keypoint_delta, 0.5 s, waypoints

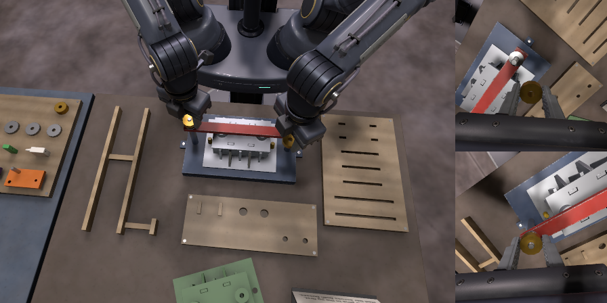R -104 662 381, 0 100 0, 86 0 -51, 35. L 134 635 310, 0 100 0, 47 0 -88, 34. Base. Camera 801, -1 91 40, 100 2 0

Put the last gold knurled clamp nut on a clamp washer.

R500503500531499483472499518 L522493546486500533512500468 B500500500
